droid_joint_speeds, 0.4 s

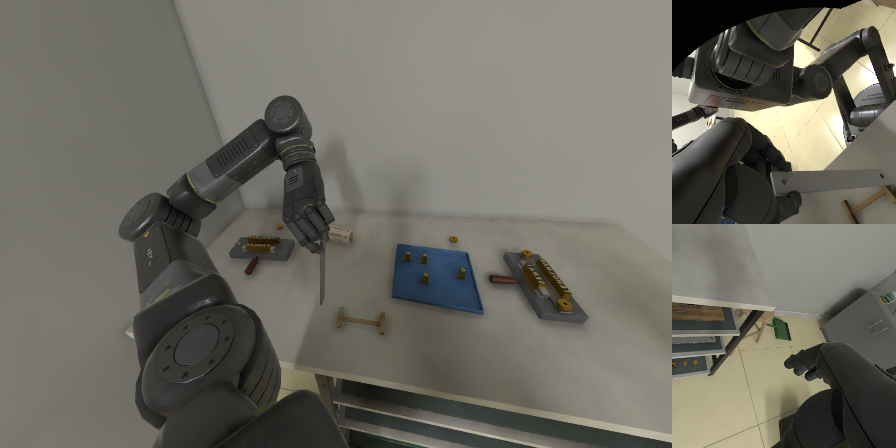R joints 6 80 46 130 -90 102 -147, 319 -388 241, 0 0 -100, 100 0 0, 96, tips 15 -12 123, 21 106 124, 4 106 125, -13 107 122, -28 104 102. L joints 95 99 -60 114 151 -108 -106, 228 361 240, 27 -31 -91, 71 70 -3, 10, tips 15 -31 124, 15 -65 125, 6 -45 63, -10 -43 56, -22 -42 51. Torso joints 243. Base. Head 56 32. Camera 85 74 499, 43 70 -57, 82 -57 -7

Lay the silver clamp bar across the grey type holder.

[-0.01, -0.02, -0.01, 0.01, -0.02, -0.01, -0.01, 0.00, 0.000, 0.000, 0.000, 0.000, 0.000, 0.000, 0.000, 0.000, 0.000, 0.000, 0.000, 0.000, 0.000, 0.000, 0.000, 0.25, 0.33, -0.19, -0.02, -0.22, 0.27, 0.43, 1.00, 0.000, 0.000, 0.000, 0.000, 0.000, 0.000, 0.000, 0.000, 0.000, 0.000, 0.000, 0.000, 0.000, 0.000, 0.000, 0.006, 0.000, 0.000, 0.000, 0.00, 0.00]
